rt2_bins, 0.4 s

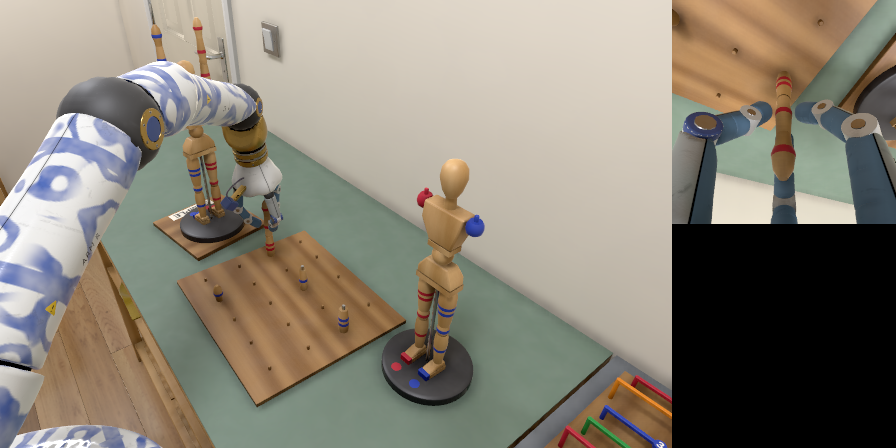R 555 441 97, 15 8 -99, -1 100 8, 24, tips 0 -20 147, 17 10 147, -17 10 147. Base. Camera 204 -283 624, 48 67 -56, 81 -59 -1

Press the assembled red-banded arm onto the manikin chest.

0 128 128 128 128 128 128 255 128 136 128 123 125 128 133 125 128 128 128 128
